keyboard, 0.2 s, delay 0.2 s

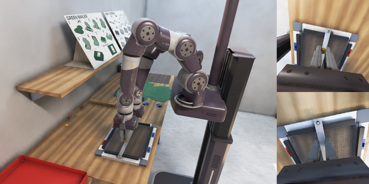R 3 647 886, 0 100 0, 97 0 -25, 18. L -39 584 690, 1 100 0, -97 1 24, 14. Base. Camera 681, 2 44 90, 100 -4 0

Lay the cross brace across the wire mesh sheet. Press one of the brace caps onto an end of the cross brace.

R> r17 z15 L> x14
